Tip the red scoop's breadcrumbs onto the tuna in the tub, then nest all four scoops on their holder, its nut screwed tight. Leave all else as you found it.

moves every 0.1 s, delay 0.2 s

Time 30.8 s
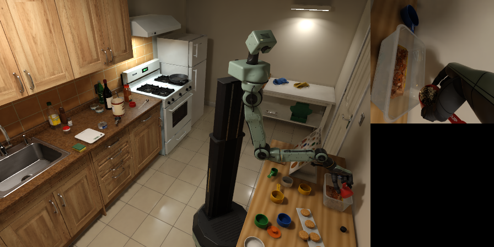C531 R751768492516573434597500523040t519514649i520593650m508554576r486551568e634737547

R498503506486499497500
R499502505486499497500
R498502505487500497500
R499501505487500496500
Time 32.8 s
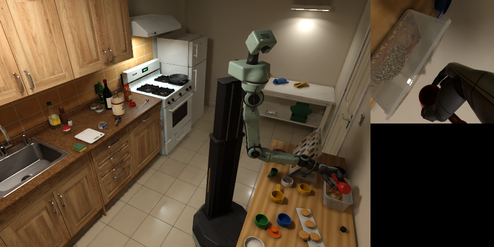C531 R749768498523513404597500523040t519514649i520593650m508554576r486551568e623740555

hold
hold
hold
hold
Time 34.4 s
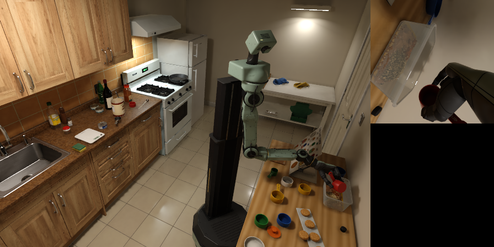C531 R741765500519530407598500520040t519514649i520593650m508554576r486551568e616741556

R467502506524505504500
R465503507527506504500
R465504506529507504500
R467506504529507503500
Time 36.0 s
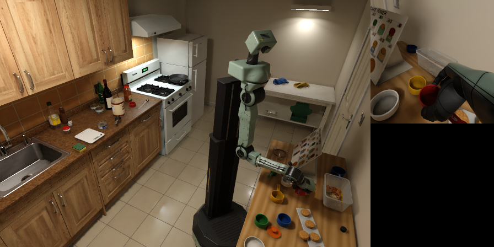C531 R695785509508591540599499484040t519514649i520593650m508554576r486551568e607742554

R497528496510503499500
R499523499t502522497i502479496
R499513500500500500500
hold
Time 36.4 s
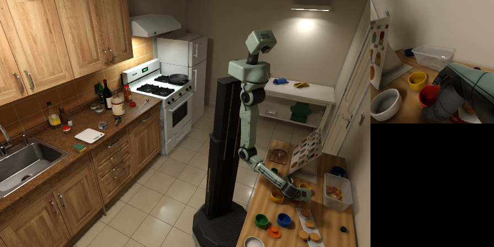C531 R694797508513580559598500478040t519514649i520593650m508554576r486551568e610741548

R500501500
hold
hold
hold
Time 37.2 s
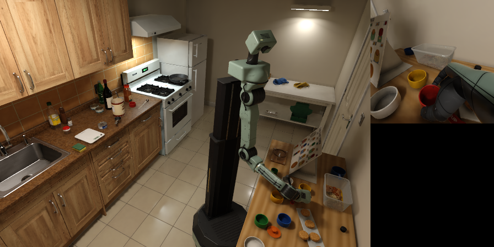C531 R693799508513580559598500479040t520514649i519593650m508554576r486551568e610741548

Rt500522497
hold
hold
hold
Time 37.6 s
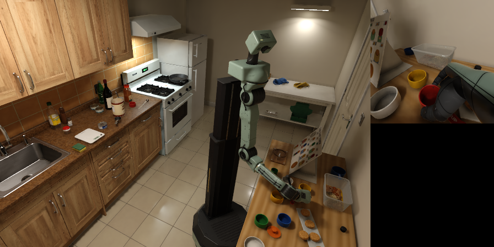C531 R693799508513580559598500479040t520514649i519593650m508554576r486551568e610741548

hold
hold
Rt499522497i503479497
Rt499517498i502483498
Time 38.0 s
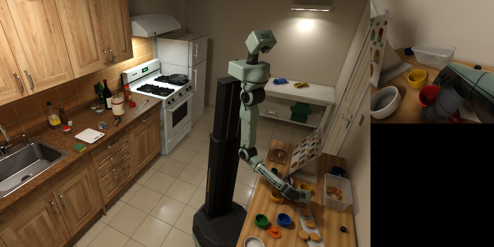C531 R693799508513580559598500479040t520514649i519593650m508554576r486551568e610741548

Rt500507500i501494500
R500502500t500499500i499500500
hold
R500501501t500499500i500501500
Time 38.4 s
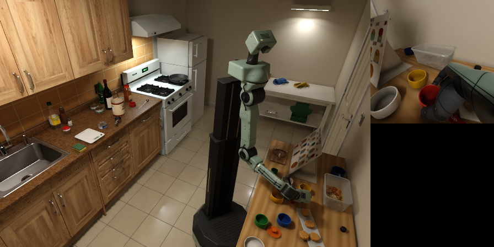C531 R693799508513580559598500479041t520513649i520594650m508554576r486551568e610741548

R500499500
R500497500t500499500i501501500
R501491500499499500500t500495500i500506500m500499502r500499502
R503484501497497500500t499493500i500510500m500499507r500498506
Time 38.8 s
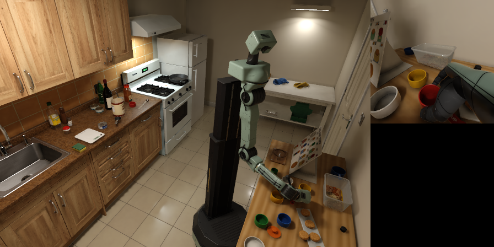C531 R693799508513580559598500479044t520511649i519596650m508554576r486551568e610741548

R506481502493492501500t499491500i500512500m500498509r500499506
R509482503489488502500t499491500i500511500m500499508r500499507
R513482504486484501500t500490500i500510500m500500506r500499506
R515483505484481500500t500490500i500510500m500501504r500499505
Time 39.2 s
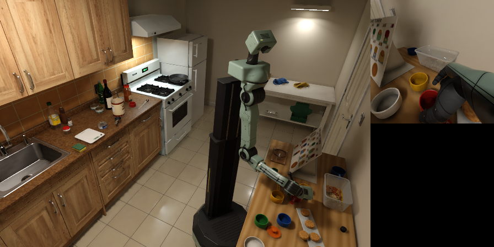C531 R695792508508585553599499487057t520503649i519607650m508552584r486550573e611741548

R515484506482480499500i500507500
R515485507482480498500t500498500
R514487507482479496500m500500501
R514487506482479494500t500501500
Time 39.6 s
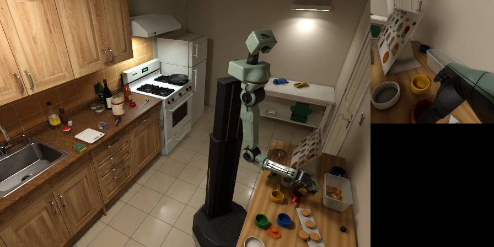C531 R701786509496595529599500516075t519492649i519620650m508553589r487549579e615740545

R514488506483479493500
R513489506484479492500
R512490506484480490500
R511490506485480489500
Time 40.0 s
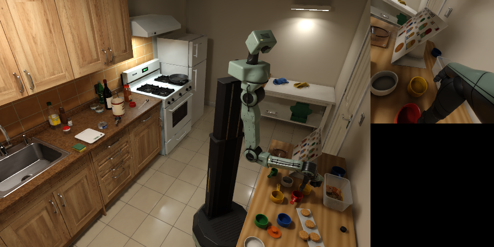C531 R707780511499600501588500547074t520493649i519619650m508552589r487549579e618740545

R511491505486479488500
R511491504487479486500
R511492503488480486500
R510493503490481486500
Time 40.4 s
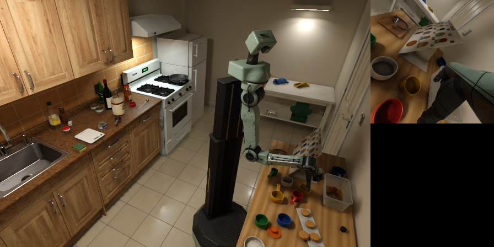C531 R713776512520596481569500572074t519493649i519619650m508552590r487549579e618740547

R508494503492483487500
R506496502494486489500
R505497501496490492500
R504498500498494494500
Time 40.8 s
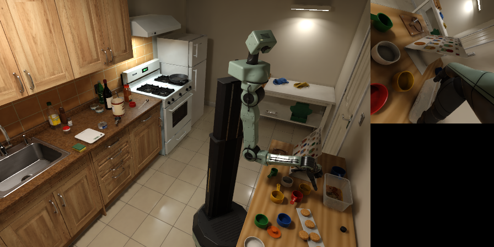C531 R719772513545586476546501589074t519493649i519619650m508552590r487549579e616740548

R502499500499497497500
hold
hold
B503500502
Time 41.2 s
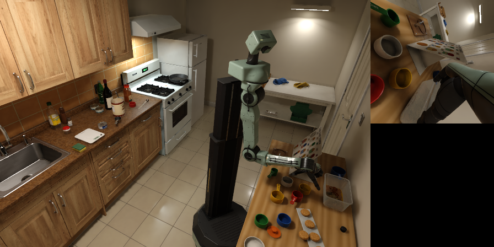C531 R720771514553582477539500592074t519493649i519619650m508552590r487549579e616740548

B511500508
B523500518
B535501527
B544501534
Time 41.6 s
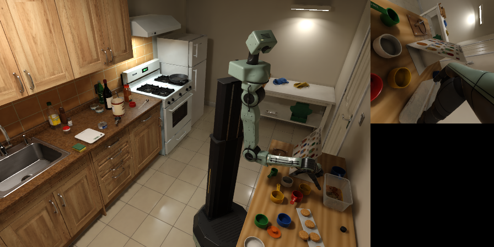C531 R722771513553582478538501593074t519493649i519619650m508552590r487549579e617741546

R502501498 B550502538
B553502541
B552502539
R500500501 B547502535
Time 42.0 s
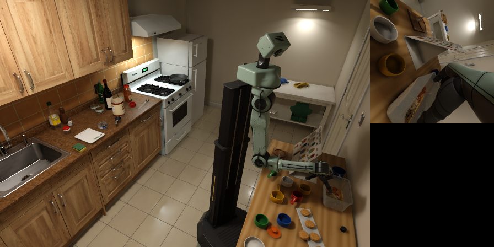C531 R738771509555582484527500596074t519493649i519619650m508552590r487549579e628741532

B540501529
B530501521
B518500513
R498499501
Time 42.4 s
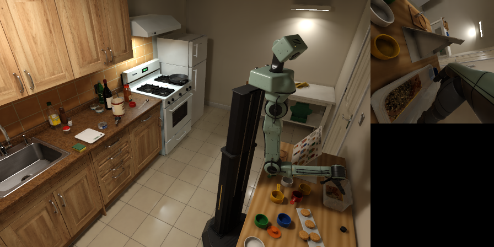C531 R753772505556582490518500598074t519493649i519619650m508552590r487549579e642740517

hold
hold
hold
hold
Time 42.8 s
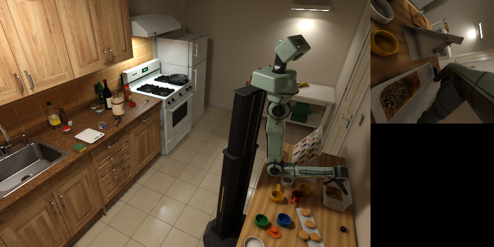C531 R754771506557582490516500599074t519493649i519619650m508552590r487549579e645740514

hold
hold
hold
hold
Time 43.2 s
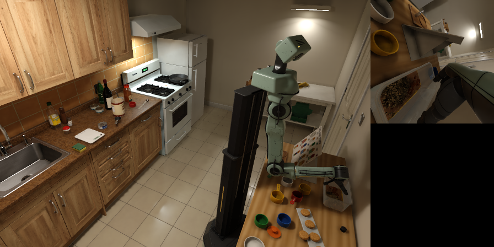C531 R755772505557582490516500599074t519493649i519619650m508552590r487549579e645740514

hold
R506501508500498500500
R513501519500496500500
R520501530500495500500
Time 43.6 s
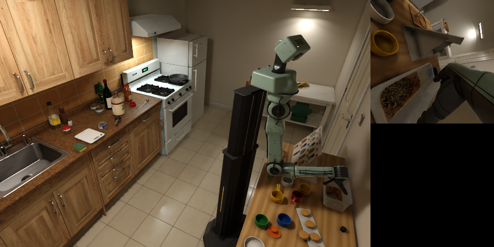C531 R755771506557582491516500599074t519493649i519619650m508552590r487549579e645740514

R525501539500493500500
R528502543500492500500
R529503544501491500500
R529503544501491500500
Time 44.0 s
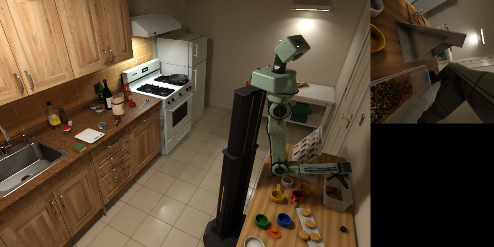C531 R764772520557582495507501600074t519493649i519619650m508552590r487549579e651739514

R529503544501491499500
R529504544501491499500
R529506544500492500500
R529507544500492500500
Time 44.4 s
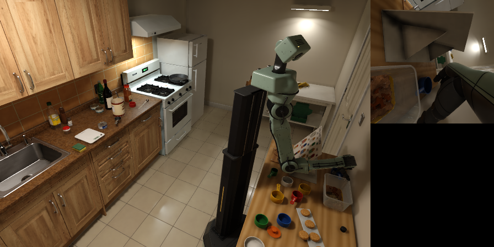C531 R777774540557582503494500600074t519493649i519619650m508552590r487549579e665736516

R528509543501491499500
R525514538501492499500
R521518532501494500500
R513519521501496500500
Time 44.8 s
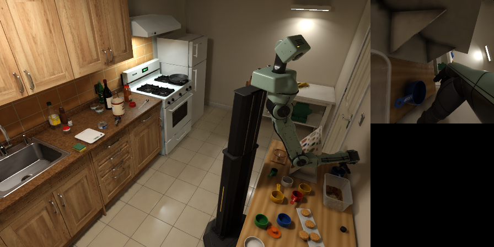C531 R790778559556582510481501598074t519493649i519619650m508552590r487549579e680729521

R506518509
R501511501
R500503499
hold
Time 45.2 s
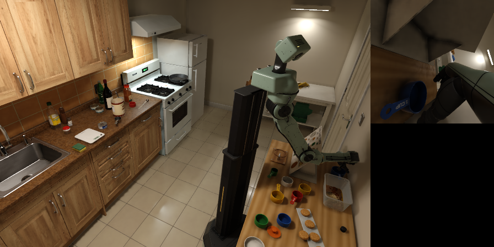C531 R796786567555582513477500597074t519493649i519619650m508552590r487549579e690723525

hold
R500507500500499500500i500501500
R501514500500498500500t500504500i500497500
R501518500i500497500
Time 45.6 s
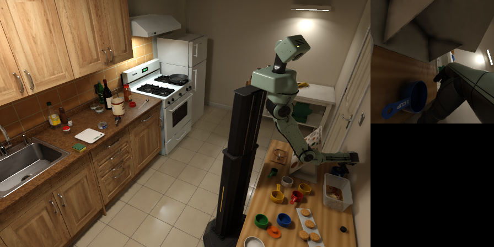C531 R795787567556582514476500597074t519493649i519619650m508552590r487549579e690722525

R501519500500499499500i500499499
R500517500t500503499
R499513500t500504500i500505498
R500507500t500504500i500509498
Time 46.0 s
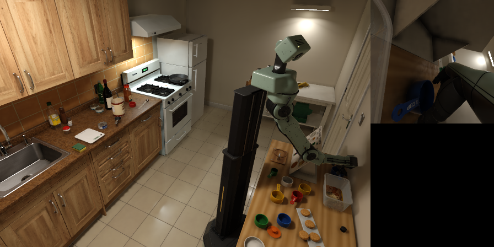C531 R796795567556582515474500597066t520497649i520612652m508552590r487549579e694720525

Rt500505500i500510498
Rt500503500i500505499
Rt500507500i500495501m500500497r500500498
Rt500512501i500488503m500500496r500500496
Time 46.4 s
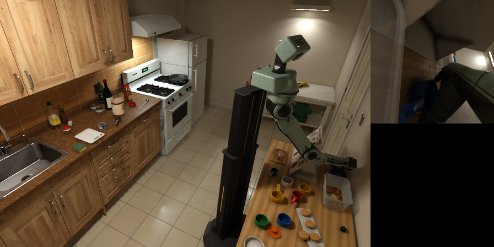C531 R796797567556582515474500597064t520503649i520619650m508552590r487549579e695719525

Rt500512501i500488502
Rt500511500i500490501m500500496r500500497
Rm500500496r500500497
R500498500m500500496r500500497
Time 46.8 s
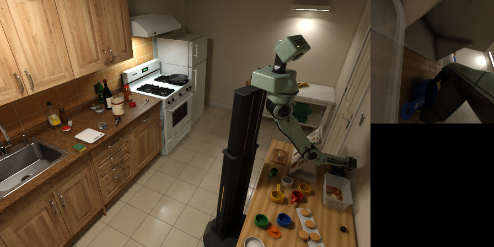C531 R796797567556582515474500597057t519507649i520614652m508553586r487549576e695719525

R501489501t501511500i501490501m500500496r500501497
R502477502m500500496r500501497
R502463505500501500500
R502453507t500512500i500490501m500501497r500501497
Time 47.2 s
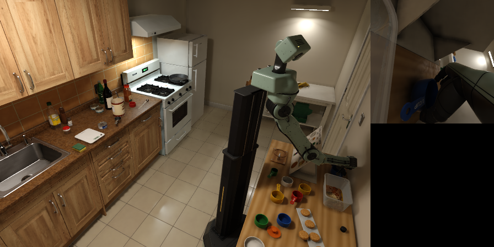C531 R796794568556582515474500597057t520507649i520613651m508553580r487549572e695719525

R500449509500501500500
R498447511
R495448512m500501499r500501499
R492448513500500501500
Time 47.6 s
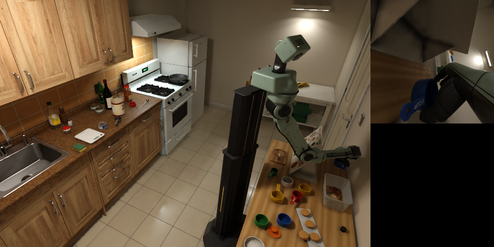C531 R797774571556581514476500597057t520507649i520613651m508554577r486551568e691722526

R489449515
R486450518
R481453520
R478455522
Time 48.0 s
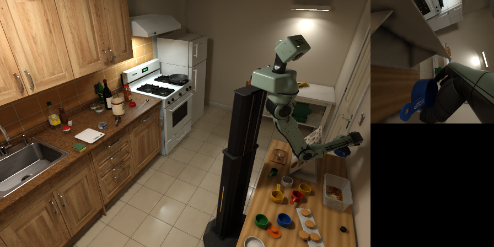C531 R793751577556582514476500597058t520507649i520613651m508555576r486551568e690723528

R474459523
R470463525
R465469528500500501500
R461476529
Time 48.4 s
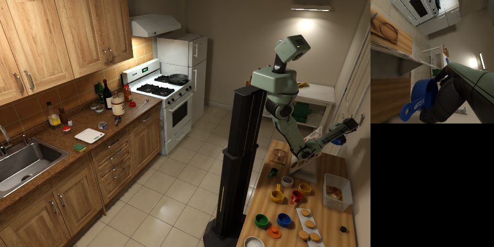C531 R782732586556582514476500597058t520507649i520613651m508555576r486551568e688723533

R457486530
R456494530
R455504529500500500500
R455512527
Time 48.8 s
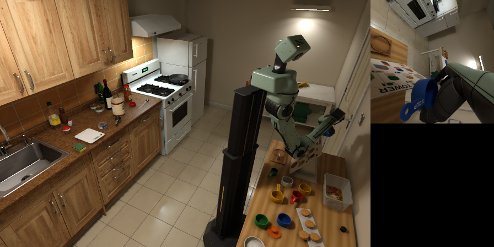C531 R765723599556582513476500597058t520507649i520613651m508555576r486551568e682726539

R457520524501500500500
R459526522
R461531520
R462534518
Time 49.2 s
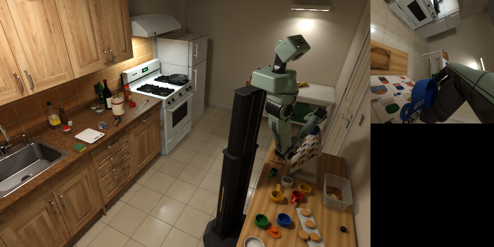C531 R745730611556582513477500597058t520507649i520613651m508555576r486551568e668732541

R464538516
R466540514500500500500
R469542512
R470543512
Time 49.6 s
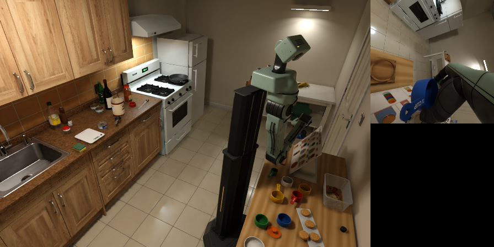C531 R729746619556582513477500597058t520507649i520613651m508555576r486551568e652738537

R471544511
R473545509
R476545508
R479542507
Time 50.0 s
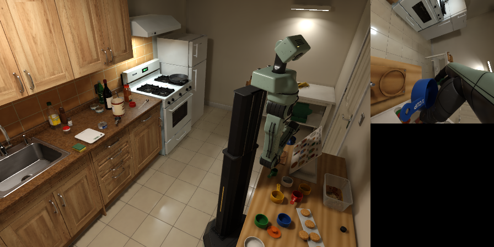C531 R716765624556582512478501597058t520507649i520613651m508555576r486551568e640741530

R484533505
R491522502
R496511501
hold
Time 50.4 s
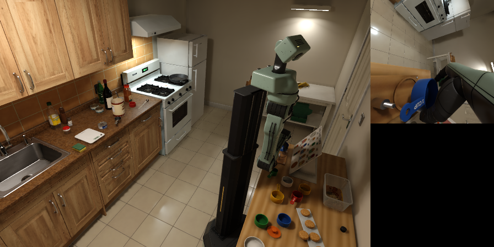C531 R708781627556582512478501597058t520507649i520613651m508555576r486551568e634742524

R500500500
Rt502511500i500489501
R500501500
R500505499500502501500
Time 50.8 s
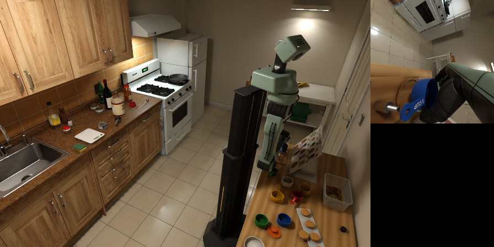C531 R707783627556582513477500597058t520507649i520613651m508555576r486551568e633742523

R501509498499503501500
R501512499t499512500
R500513500
R499513500
